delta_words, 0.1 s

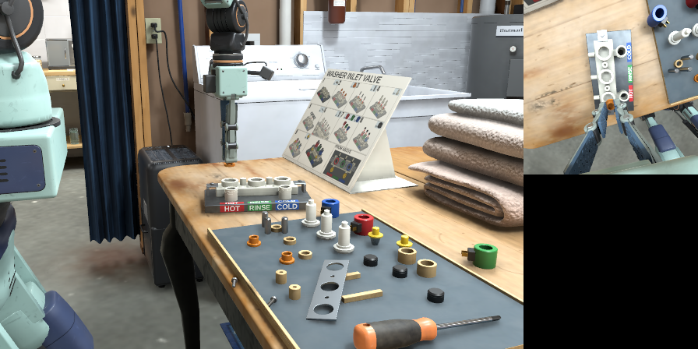R -71 235 1104, 0 100 -1, 28 -1 -96, 16. Camera 1112, 0 25 97, 100 0 0

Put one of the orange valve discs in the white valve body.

R down 14 away 6 tipaway 1 close 4
